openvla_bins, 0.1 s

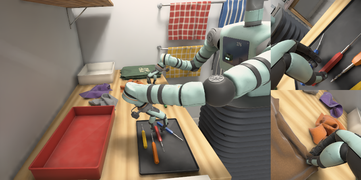R 119 -36 1123, 6 92 38, -100 6 1, 0, tips 14 32 106, 18 44 106, 6 44 106. L 97 169 671, 4 90 43, -100 6 -3, 21, tips 13 -22 104, 18 -56 105, 4 -56 105. Base. Camera 1258, -5 -90 -43

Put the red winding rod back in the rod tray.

128 128 128 128 128 128 0 128 128 128 128 128 128 128 128 128 130 122 129 128 119 122 65 128 128 128 128 128 128 128 128 128 128 128 128
